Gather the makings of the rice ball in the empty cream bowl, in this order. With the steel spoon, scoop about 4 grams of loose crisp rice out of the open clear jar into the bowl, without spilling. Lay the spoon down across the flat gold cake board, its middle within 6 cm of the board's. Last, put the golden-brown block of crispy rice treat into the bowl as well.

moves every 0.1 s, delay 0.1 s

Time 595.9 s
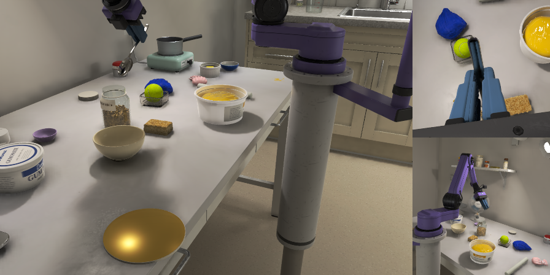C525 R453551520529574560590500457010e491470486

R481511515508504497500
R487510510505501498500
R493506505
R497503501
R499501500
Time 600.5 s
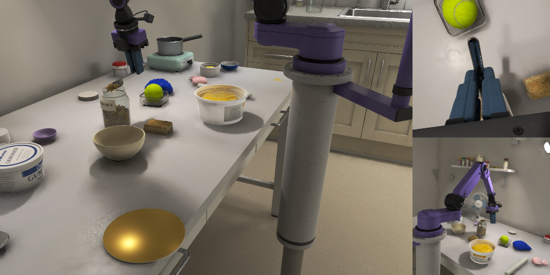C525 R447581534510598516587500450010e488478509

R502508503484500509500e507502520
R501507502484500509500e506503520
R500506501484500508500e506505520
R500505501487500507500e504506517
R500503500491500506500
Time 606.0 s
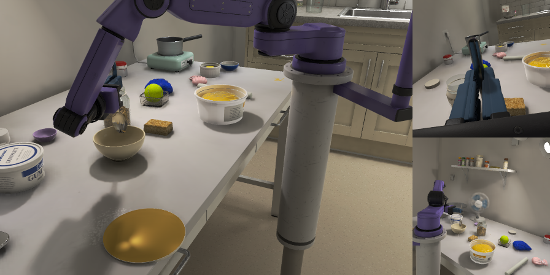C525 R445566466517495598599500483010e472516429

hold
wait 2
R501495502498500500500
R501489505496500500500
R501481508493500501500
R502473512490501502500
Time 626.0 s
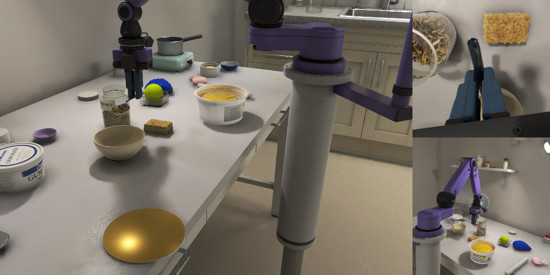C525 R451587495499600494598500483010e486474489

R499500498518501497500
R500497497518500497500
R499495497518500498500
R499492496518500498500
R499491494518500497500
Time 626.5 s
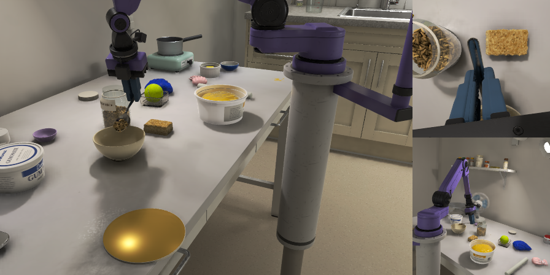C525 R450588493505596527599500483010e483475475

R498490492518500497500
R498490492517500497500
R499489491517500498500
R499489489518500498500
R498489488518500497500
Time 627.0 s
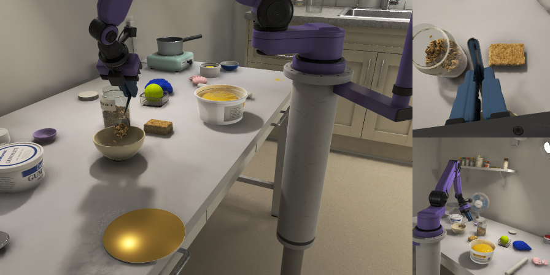C525 R449581489510579560599500483010e480479460

R498490488517500497500
R498489486517500497500
R498489486518500497500
R498489485518500497500
R497489484517500497500
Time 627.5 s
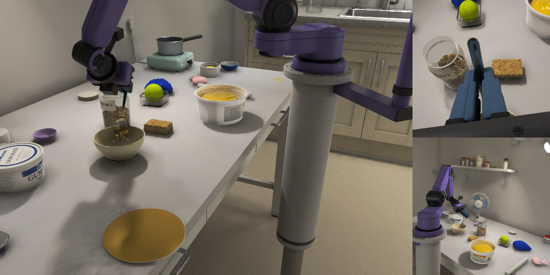C525 R448576482514557581599500483010e477488446

R497489483517500497500
R497490483518500498500
R497490483518500498500
R498490483517500497500
R498491484515500497500
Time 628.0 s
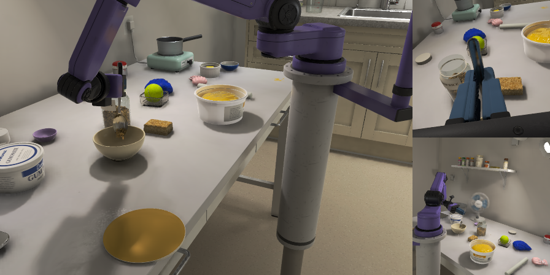C525 R446569472517523596598500483010e474501433

R498493486513500498500
R498496490509500499500
R499498495506500499500
R500499498
hold
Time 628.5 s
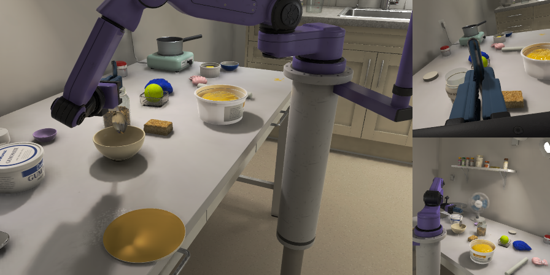C525 R445567466518504598598500482010e473511428

hold
hold
hold
hold
R501496501498500500500
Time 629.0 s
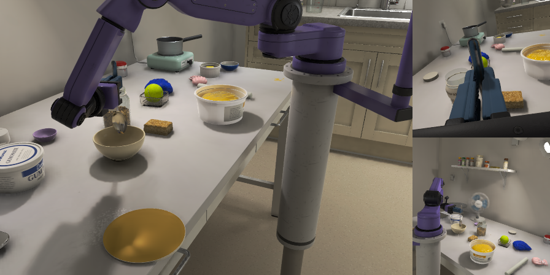C525 R445567466517504598598500483010e474512428

R502492502495500501500
R503487504491501502500
R504483505488502502500
R506482503485502502500
R508483500484501503500
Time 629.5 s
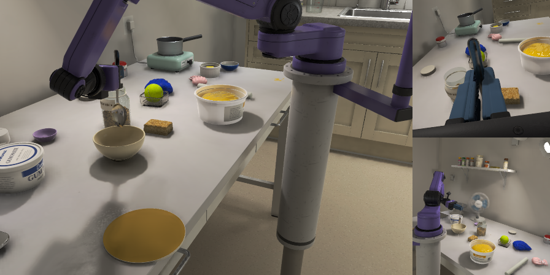C525 R447560468519520596598500481010e476500430

R508488495484502503500
R509493491483502503500
R510497487483502503500
R511501483484503503500
R511505479484503504500
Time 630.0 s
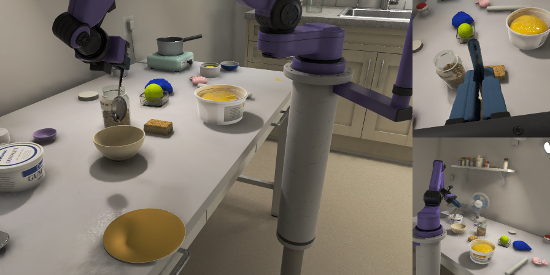C525 R452556463519551584598500478010e485482435

R512508477484503504500
R513511475484503504500
R513513472484503504500
R513515469483503504500
R514517466483503504500
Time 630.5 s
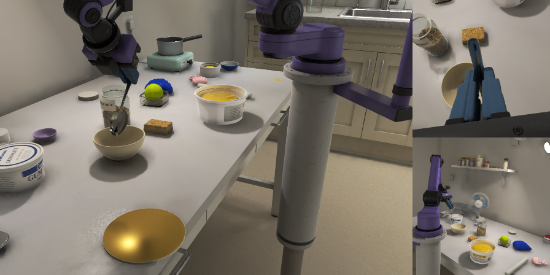C525 R459561449518575564596500472010e493474435

R514518465484503505500
R514519464484503505500
R513521463483503505500
R513522462484503505500
R513524461484503505500
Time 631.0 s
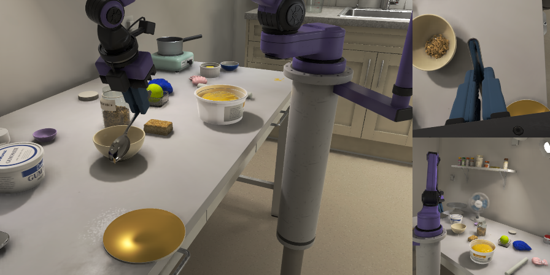C525 R466572429512592537594500467010e498471432

R512526460484503505500
R511527461484503505500
R511528462485502506500
R510529465486502506500
R508530469488502505500
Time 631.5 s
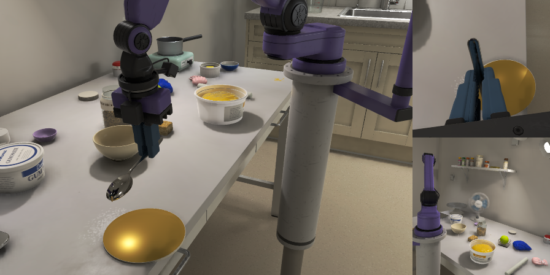C525 R472586409504599511593500462010e500473425

R505532475490501504500
R504532481492501503500
R502531488493501502500
R501529493495500502500
R500526496497500501500
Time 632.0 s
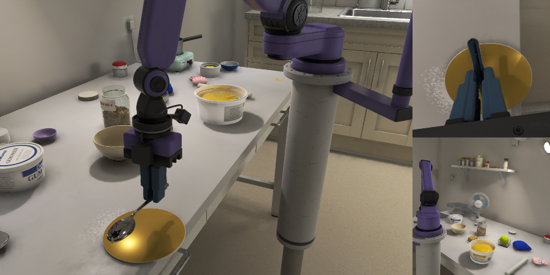C525 R474605397497600493591500460010e495484416

R500522497498500501500
R500516498
R500510499
R500505500
hold
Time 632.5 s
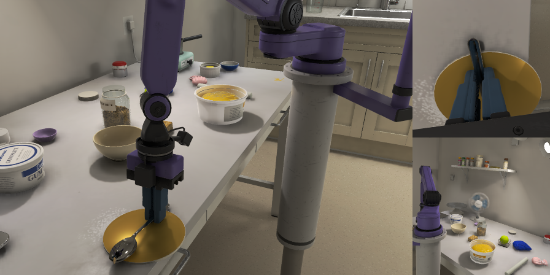C525 R474614395495599490592500460010e491493413

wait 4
R500500500
hold
hold
hold
R500500500500500500522
hold
hold
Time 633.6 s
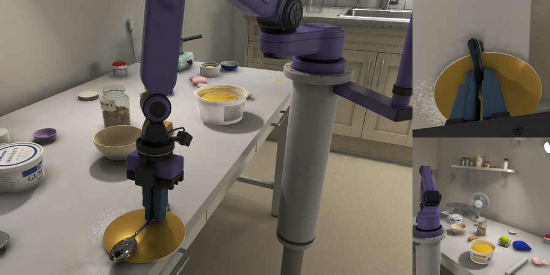C525 R474614395495599490592500460010e491493413

hold
hold
hold
hold
hold
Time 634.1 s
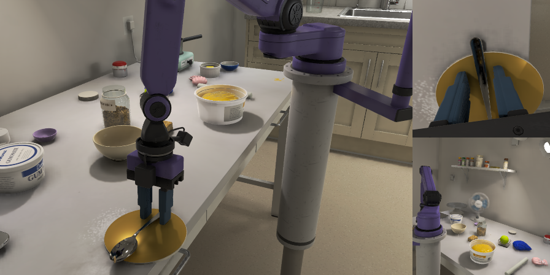C525 R474614395495599490592500460032e491493413

hold
R500495500
R500489500
R500480502500501500500
R499473506500503500504
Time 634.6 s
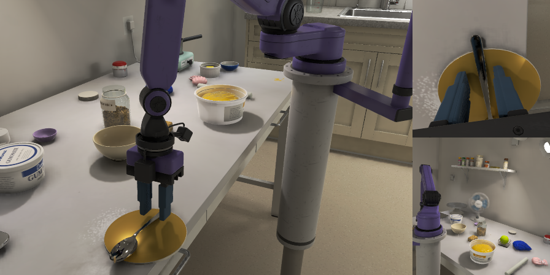C525 R474611396496599490592500460032e491491414

R499468510500506499500
R499466512501507499508
R498466517501509500500
R497467522501512500504
R496472530501514499500
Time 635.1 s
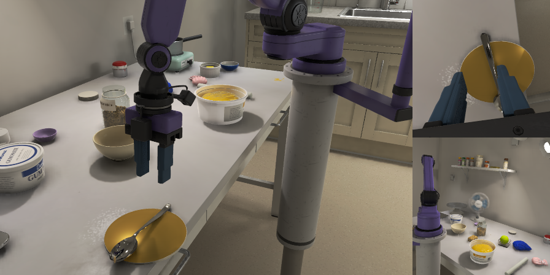C525 R474593403495599491585500447044e498476422

R496477537501516499504
R495482541502517499500
R495487542502517499503
R495491543501518499500
R495493543501518499504
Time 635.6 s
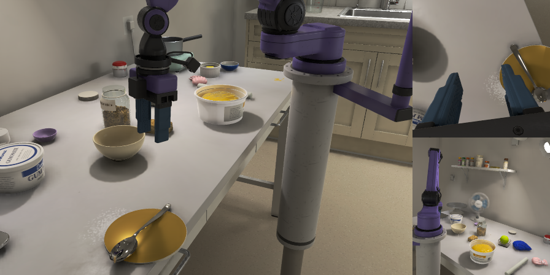C525 R472582424494600495565500424051e503465438

R495495544501517498500
R496497544501517498503
R495498545501517499500
R495499545501517499503
R495501545501517499500
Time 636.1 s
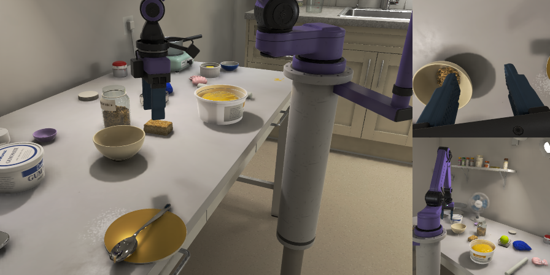C525 R469580449496600498536500407061e502463453

R495502545501518499504
R495503545500518499500
R495504544500517499503
R495506544501517499500
R495508545501517498503
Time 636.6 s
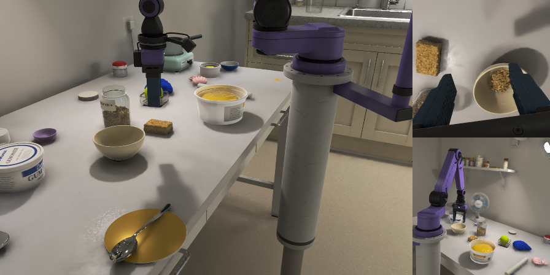C525 R467581473498600499503499400068e498463469

R495512544500517499500
R496517542500517499500
R496525536500514499500
R497532529500511500500
R498535520501508500500
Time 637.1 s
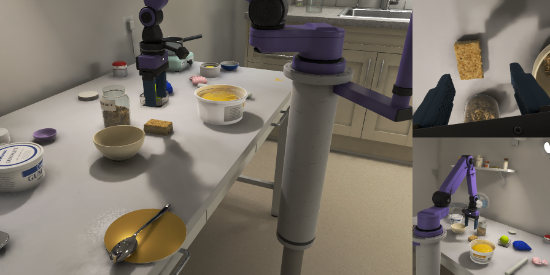C525 R465592496500600499473499404071e490471486

R498535514501506500503
R499528507
R500519502
R500509500
hold
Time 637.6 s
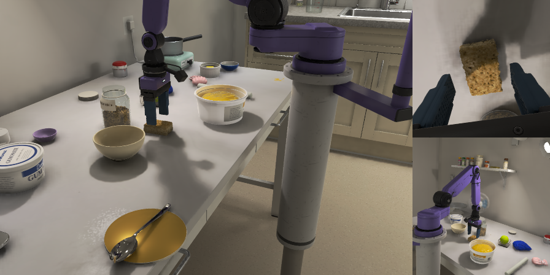C525 R465607501500600500466500406074e480484494

R500500500
hold
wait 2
R500504500
R500508499500501500496
R499512499
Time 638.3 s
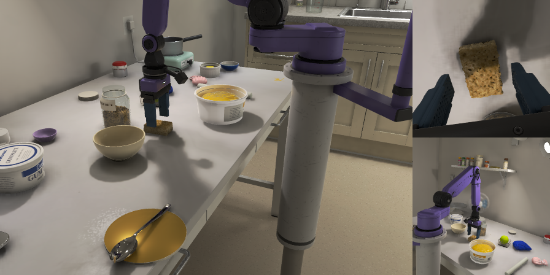C525 R465608501500600500466500406074e479485495

R500514500
R500513500
R500509500
R500505500
hold
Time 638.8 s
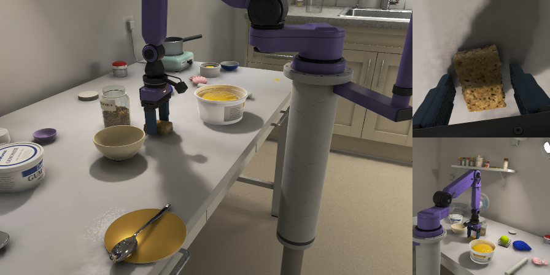C525 R465614501500600500466500406070e476491496

hold
R500500500500500500497
hold
hold
R501500500500500500497
hold
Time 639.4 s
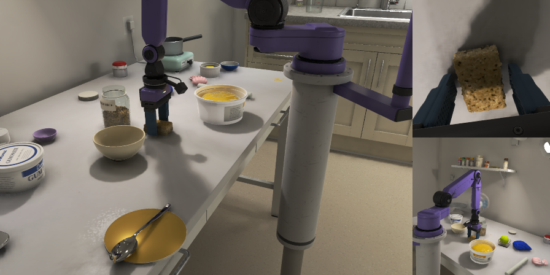C525 R464614501500600500466500406067e476491496

R500499500500500500497
hold
R500500500500500500497
hold
R500500500500500500497
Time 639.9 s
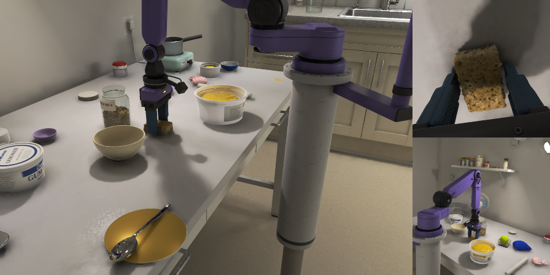C525 R465614501500600500466500406058e476491496

hold
R500500500500500500497
hold
R500500500500500500497
hold
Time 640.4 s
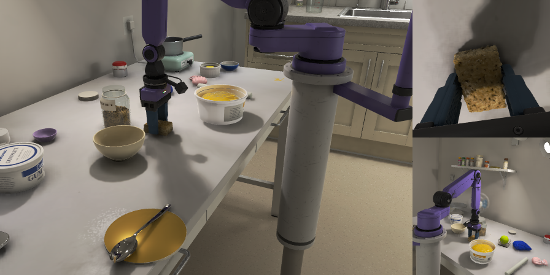C525 R465614501500600500466500406052e476491496

R500500500500500500497
hold
R500500500500500500497
hold
R500500500500500500497
hold
R500500500500500500497
hold
R500500500500500500497
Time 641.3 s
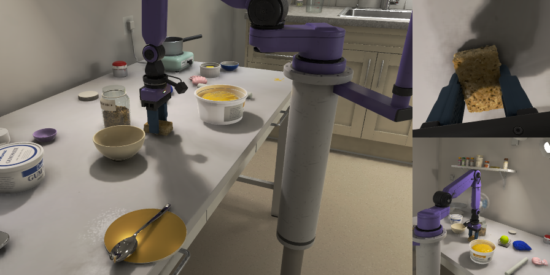C525 R465614501500600500466500406043e476491496

hold
R500501500500500500497
hold
R500500500500500500497
hold
R500499500500500500497
R500494500
R500487500500500500497
R500478500
R499470499500499500497
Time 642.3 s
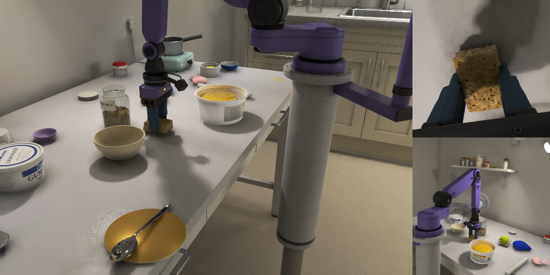C525 R465611501500600500466500406042e477488495

R498464496
R496463491500500500497
R490468479
R483476467500500500497
R479487459
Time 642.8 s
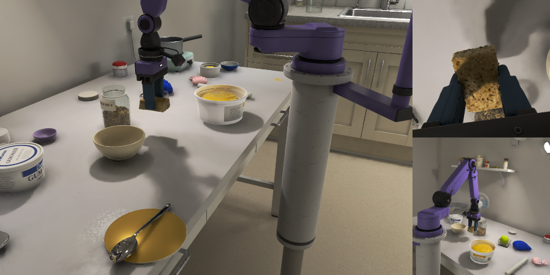C525 R462593496500600500466500406042e487474487

R477497454499500500497
R477501453
R477502454500500500497
R479508459
R483514466
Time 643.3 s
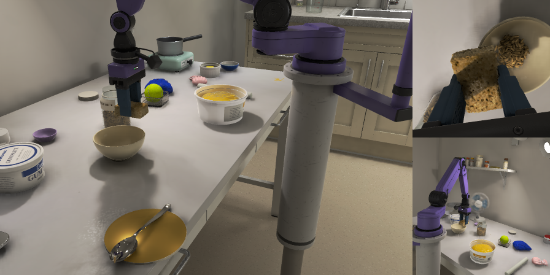C525 R449590472500600500466500406042e484475469

R490516480500500500497
R496514492
R499508499
R500502500499500500497
hold
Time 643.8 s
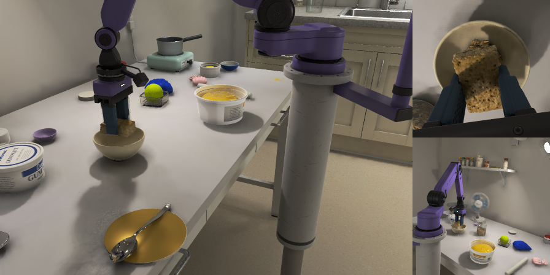C525 R444597462500600500466501406042e478482462

hold
R500505501500500501497
R500510501
R500515500
R500519500500500500497
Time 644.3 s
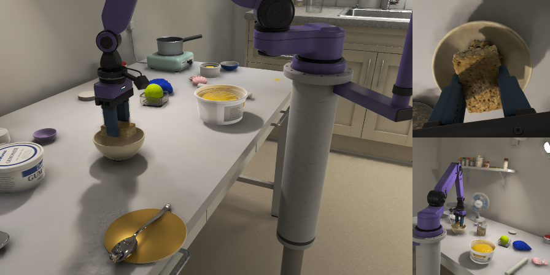C525 R444599462500600500466500406041e477483462

R500519500
R500516500
R500512500500500500497
R500508500
R500504500
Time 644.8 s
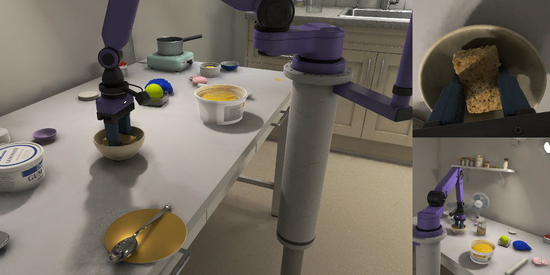C525 R445608462500600500466500406041e473490462

hold
R500500500500500500497
hold
hold
hold
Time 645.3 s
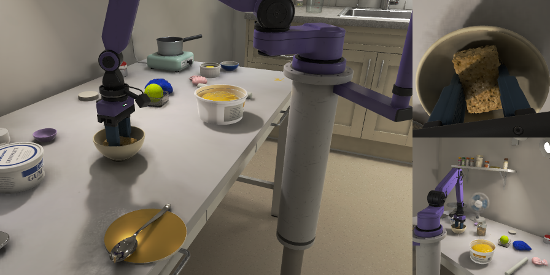C525 R445609462500600500466500406041e472491462

R500500500500500500515
hold
hold
hold
hold
hold
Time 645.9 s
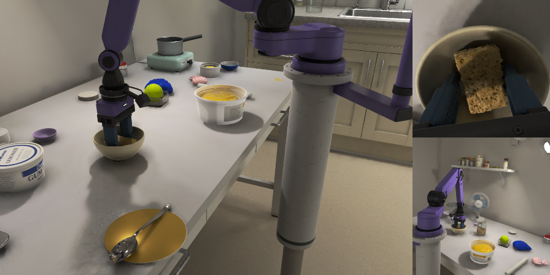C525 R444609462500600500466500406056e472491462

R500499500
R500494500
R500487500
R500475500
R502465500500500500508
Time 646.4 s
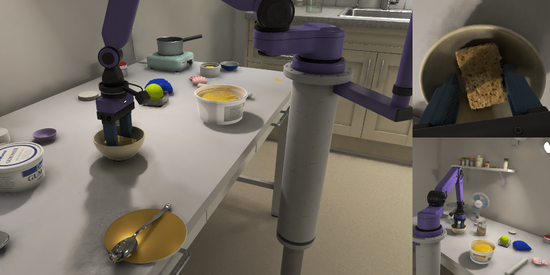C525 R444606462500600500466500406056e474489462

R509460501
R518459502500500499521
R527461503
R533464503500500500530
R535468503
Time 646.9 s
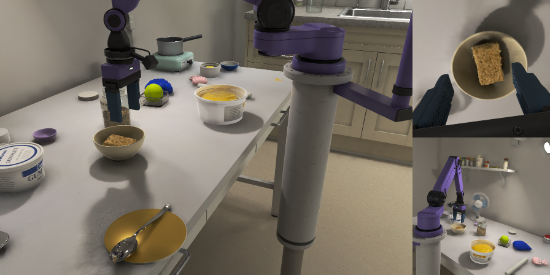C525 R452585463500600500466500406077e488471463

R533473503500500499504
R524481503
R515489502
R507495501
hold
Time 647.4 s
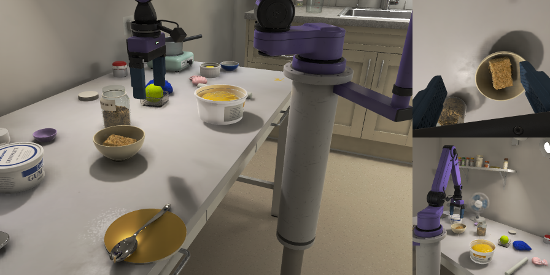C525 R466572464500600500466500406094e505460463

hold
hold
hold
hold
hold
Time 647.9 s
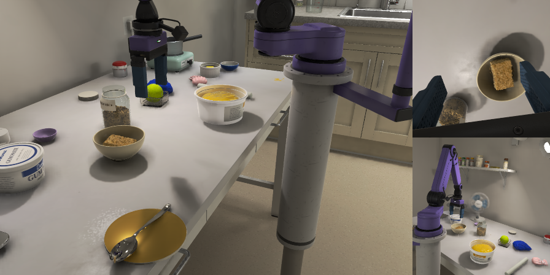C525 R467572464500600500466500406094e506460463

hold
hold
hold
hold
hold
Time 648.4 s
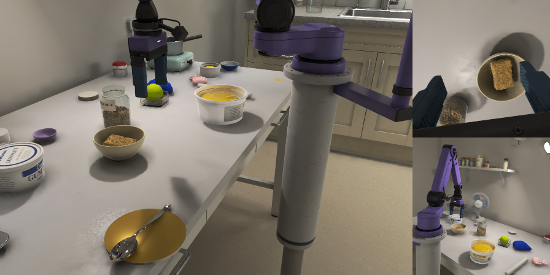C525 R467572464500600500466500406094e506460463

done
